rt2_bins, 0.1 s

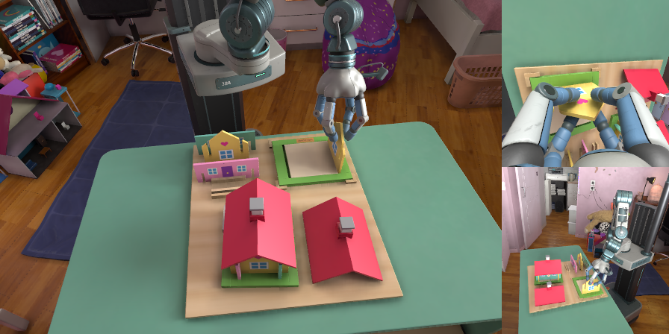R 493 182 116, 38 -10 -92, 44 -85 28, 31, tips 0 -25 158, 25 0 158, 0 25 157, -25 0 157. Camera 970 -201 683, -61 19 -77, 35 94 -5

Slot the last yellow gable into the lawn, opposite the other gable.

0 128 128 130 128 128 128 206 128 128 128 128 128 128 128 128 128 128 128 128
